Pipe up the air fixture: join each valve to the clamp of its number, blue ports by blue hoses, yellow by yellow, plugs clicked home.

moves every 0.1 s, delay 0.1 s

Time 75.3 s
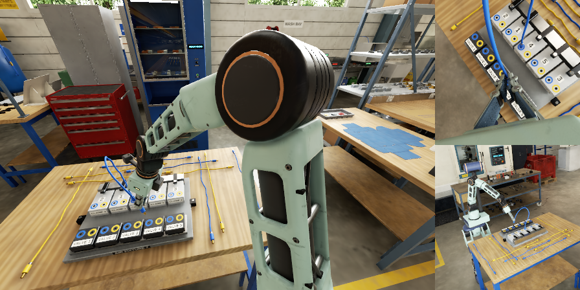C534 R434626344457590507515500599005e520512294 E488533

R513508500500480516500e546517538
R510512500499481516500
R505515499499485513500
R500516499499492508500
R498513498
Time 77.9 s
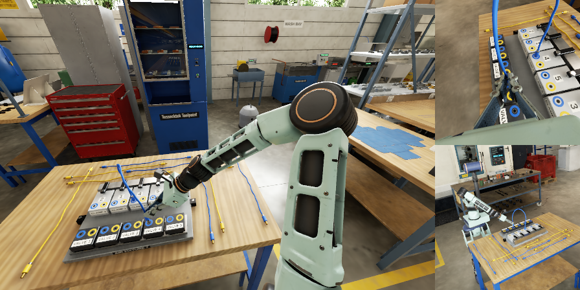C534 R438636342428569493482492598005e548531320 E488533

R500504500
R500504500
R501504500
R501504500
R500505501
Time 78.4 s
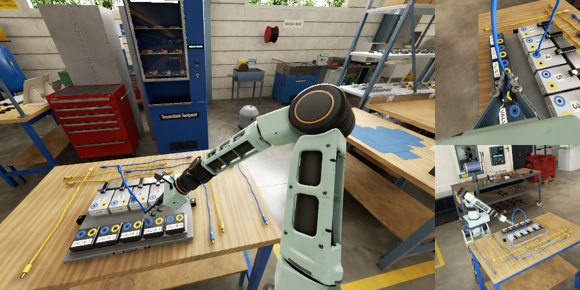C534 R438638342428569493482492598005e549533321 E488533

R500505500
R500504500
hold
hold
hold
R500504500
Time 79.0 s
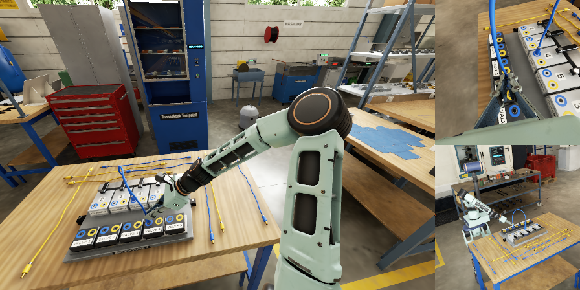C534 R438640342428569493483492598005e549534322 E488533

R500507500
R500508500
R500509500
R500510501
R500511501
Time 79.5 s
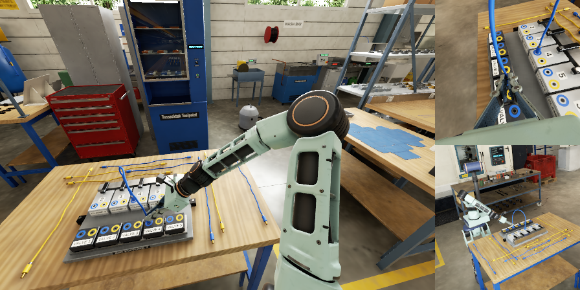C534 R438642343428569493482492598005e550537325 E488533

hold
hold
hold
R499504500
R499500500
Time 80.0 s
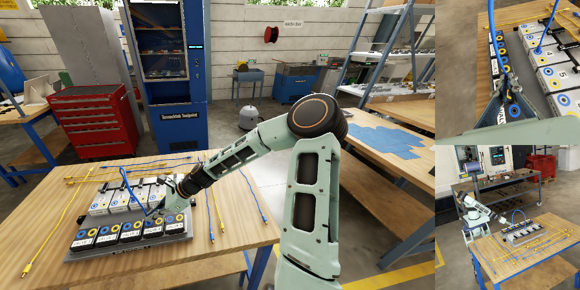C534 R438642343427568493482492598005e550537325 E488533

R499497500
R499496501
hold
hold
hold
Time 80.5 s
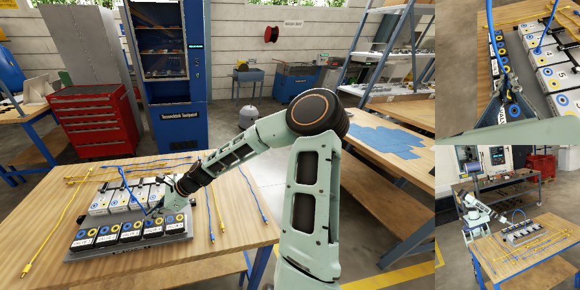C534 R438641342429570493482492598005e549535323 E488533

R500499500500500501516
hold
hold
R500501500
hold
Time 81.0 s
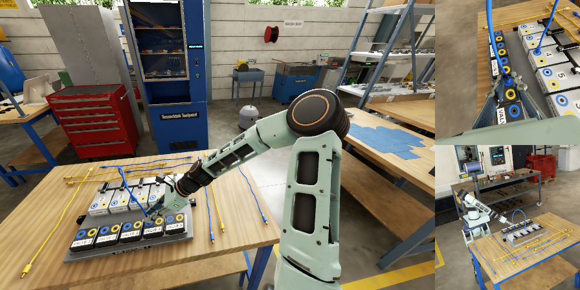C534 R438641342428569493482492598021e549535324 E488533

hold
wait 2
R507495501
R516488502499500499500
R527479505497499498500
R534475510497498497500
